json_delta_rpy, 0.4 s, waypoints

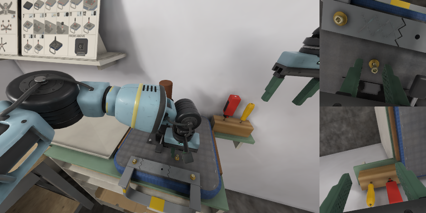R 457 -363 324, 2 1 -100, 25 97 1, 70. L 420 -74 86, 0 0 -100, 25 97 0, 32. Base. Head 0 35. Camera 185 0 486, 82 0 -57, 0 -100 0

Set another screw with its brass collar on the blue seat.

{"right": {"position": {"x": -0.7, "y": 0.1, "z": 0.3}}, "left": {"position": {"x": -68.3, "y": -41.7, "z": 36.5}, "rotation": {"roll": 0.0, "pitch": 0.1, "yaw": 0.0}}, "base": {"forward": 0.0, "left": 0.1, "turn_left": 0.0}, "head": {"pan": -0.1, "tilt": 0.0}}
